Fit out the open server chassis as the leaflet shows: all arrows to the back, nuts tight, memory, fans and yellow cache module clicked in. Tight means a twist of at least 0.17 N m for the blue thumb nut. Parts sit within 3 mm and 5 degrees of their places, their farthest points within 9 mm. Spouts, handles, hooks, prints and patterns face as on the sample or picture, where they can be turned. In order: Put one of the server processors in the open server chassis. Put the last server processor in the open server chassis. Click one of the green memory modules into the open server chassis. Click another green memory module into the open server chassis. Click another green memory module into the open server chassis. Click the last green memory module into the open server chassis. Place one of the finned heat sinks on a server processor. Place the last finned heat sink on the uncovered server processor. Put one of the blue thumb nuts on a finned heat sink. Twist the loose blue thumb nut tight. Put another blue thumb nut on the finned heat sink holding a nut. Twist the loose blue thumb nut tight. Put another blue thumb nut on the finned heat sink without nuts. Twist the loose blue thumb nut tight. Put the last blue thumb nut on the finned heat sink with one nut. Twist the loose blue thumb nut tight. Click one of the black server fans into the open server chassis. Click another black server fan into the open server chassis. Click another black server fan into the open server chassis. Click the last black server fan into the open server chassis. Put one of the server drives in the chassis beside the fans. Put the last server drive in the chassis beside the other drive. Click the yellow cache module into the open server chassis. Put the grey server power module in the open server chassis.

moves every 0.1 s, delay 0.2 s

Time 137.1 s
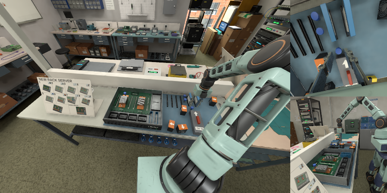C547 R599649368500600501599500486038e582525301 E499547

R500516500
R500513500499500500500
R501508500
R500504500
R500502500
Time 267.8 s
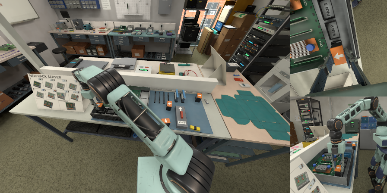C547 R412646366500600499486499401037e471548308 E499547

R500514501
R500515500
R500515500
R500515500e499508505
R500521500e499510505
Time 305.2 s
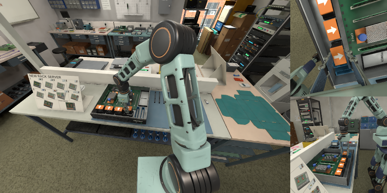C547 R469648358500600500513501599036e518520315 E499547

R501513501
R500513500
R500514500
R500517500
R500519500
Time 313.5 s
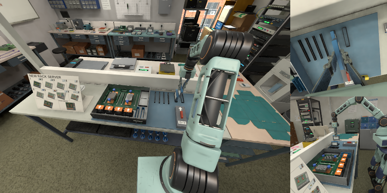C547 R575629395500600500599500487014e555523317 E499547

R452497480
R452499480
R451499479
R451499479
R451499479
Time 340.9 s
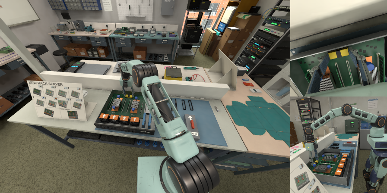C547 R464658407499600499599501486066e500556336 E499547

R501524501
R501519501
R501512501
R501506501
R500501501
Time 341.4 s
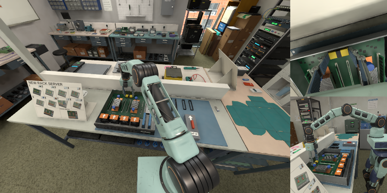C547 R465658407499600499599501486066e501555335 E499547

R500498501
hold
hold
R501498501500500499510
R501498501500500499509
hold
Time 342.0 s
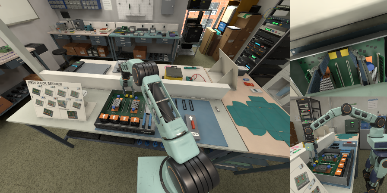C547 R465658406499600499599501486066e502554334 E499547

R500500499
R500498499
R500491499
R504483497500500500460e508486496
R509475494500500500460
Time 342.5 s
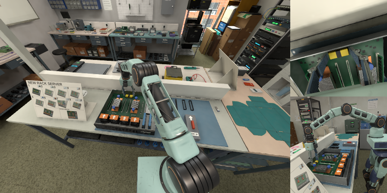C547 R465657406500600499599500486076e501554334 E499547

R517472490500500500463
R523475485
R531480480
R538485476
R544490473
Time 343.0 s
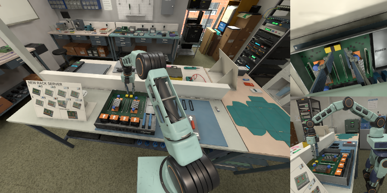C547 R472645402500600500599500487032e507541329 E499547

R545495472500501500500
R545497471
R546499471
R546500471
R546500471
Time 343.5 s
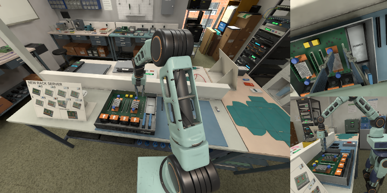C547 R494640387499600501599501486033e520522317 E499547

R545500471
R544500472
R545500472
R546500472
R545500472
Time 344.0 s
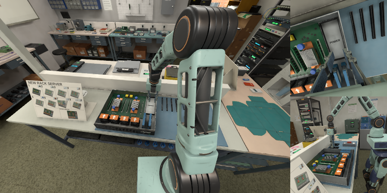C547 R519640371499600501599501486033e531511306 E499547

R545500471499501500500
R545500471
R546500472
R545500472
R545500472
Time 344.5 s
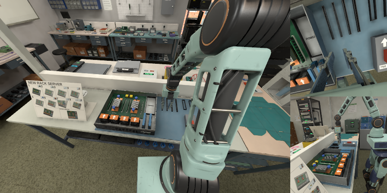C547 R543639355499600500599501485033e540505295 E499547

R545500472
R546501471
R544502472
R541504475
R535506478
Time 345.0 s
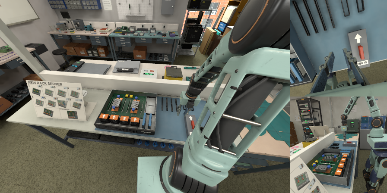C547 R568640339499600500599501485033e547503286 E499547

R528508482
R520508487
R511508493
R504506498
R501503500
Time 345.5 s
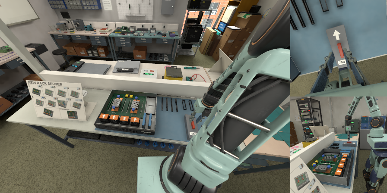C547 R585643328499600500599501485033e554503285 E499547

hold
hold
R500505500
R500511500
R500517500
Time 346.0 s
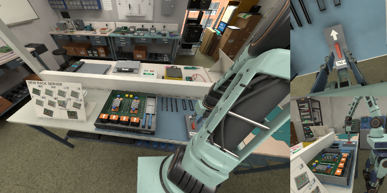C547 R586645328499600500599501485033e555504286 E499547

R500519500
R500515500
R500510500
R500506500
R500502500
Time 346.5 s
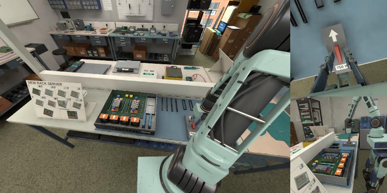C547 R586652328499600500599501485033e559507291 E499547

hold
R500500500500501500467
R500500500
hold
hold
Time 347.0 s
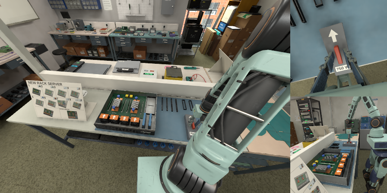C547 R586654328499600500599501485032e560508292 E499547

hold
R500500500500500500500
R500499500
R500493500
R499485500
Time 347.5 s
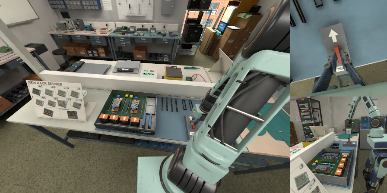C547 R586654328499600500599501485013e560508292 E499547

R497470503
R494458506
R488451509
R483455512
R477464517
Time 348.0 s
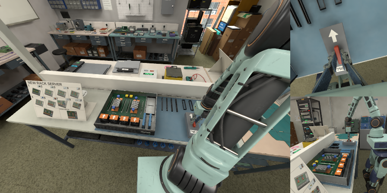C547 R584645328499600499599501484013e554504286 E499547

R472472520
R467477525
R463482527
R458487530501499500500
R456492531
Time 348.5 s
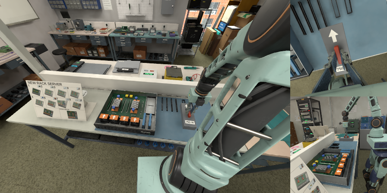C547 R571629338500600499599500484013e545500279 E499547

R454494532
R454494533
R455494533501499500500
R455495531
R455497531
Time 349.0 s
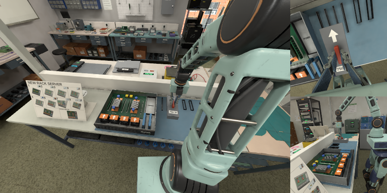C547 R548627355500600499599500485013e541502287 E499547

R455499531
R458502530
R462506528501499501500
R471510521
R480512514
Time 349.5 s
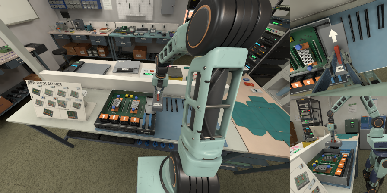C547 R524629373501600499599499486013e535509302 E499547

R491509506
R498504502
R501498500
R501495499
hold
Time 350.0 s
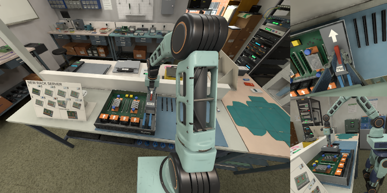C547 R514638380500600499599500486013e531516311 E499547

hold
hold
hold
R501492498
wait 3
R499499499
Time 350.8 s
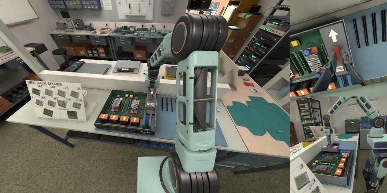C547 R515638380500600500599500486013e531515311 E499547

R499506499e502506507
R499514499
R500518500
R501516499
R501511499
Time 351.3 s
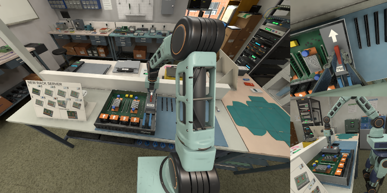C547 R514643380500600500599500486013e531517314 E499547

R500508499
R500509499
R500514499
R500517501
R500516500
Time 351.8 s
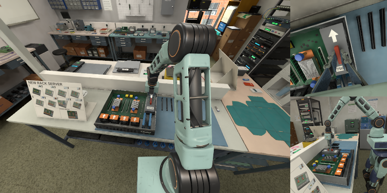C547 R514651380500600502599501486013e530521318 E499547

R500516499
R500517499
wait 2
R500514499
R500510499
R500505499
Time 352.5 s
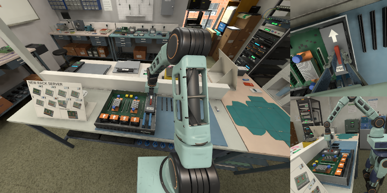C547 R514653381499600499599500486013e531523321 E499547

R500500499
R500497499
R500501499501500500512
R500500499
hold
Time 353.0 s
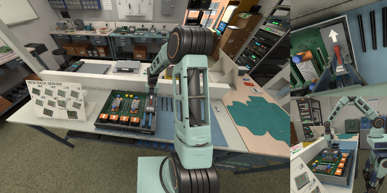C547 R514653380499600499599500486013e531522319 E499547

hold
R500500499
R500495499
R500488499
R500476499
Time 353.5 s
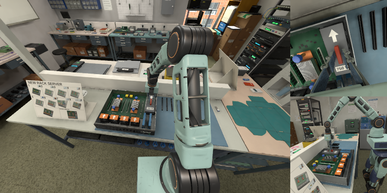C547 R514653380499600500599501486025e531522319 E499547

R500464500500500500540
R498457498500500500540
R496456496499500500540
R490460490499500500540
R484466484500500499540
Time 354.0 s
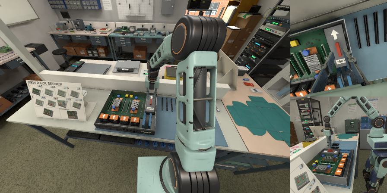C547 R514638380499600500599501487038e531515311 E499547

R477474477500500499540
R471480472499500500540
R468485468499500500540
R466488465500500500530
R467490466
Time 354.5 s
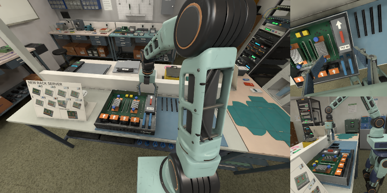C547 R504621370500600500599500486107e529507298 E499547

R471491470
R476492476
R481494482
R487496487
R492498492
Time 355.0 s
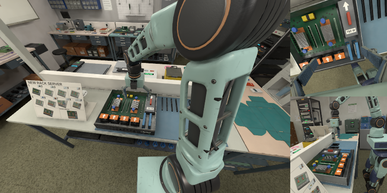C547 R488615353501600501599499486137e525502286 E499547

hold
R499500499
hold
hold
hold
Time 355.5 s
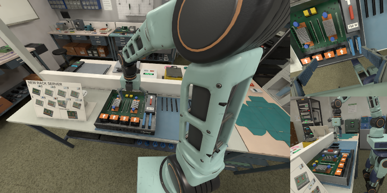C547 R484614349500600500599500487137e524502284 E499547

hold
R500501502
hold
hold
hold
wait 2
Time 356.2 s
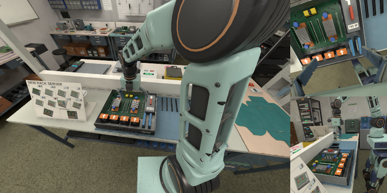C547 R484614350500600500599500486137e524502285 E499547

hold
hold
hold
hold
hold
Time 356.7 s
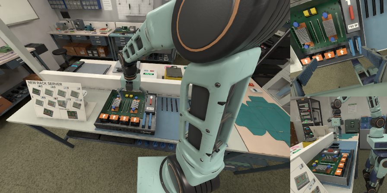C547 R484614350500600500599500487137e524502285 E499547

done
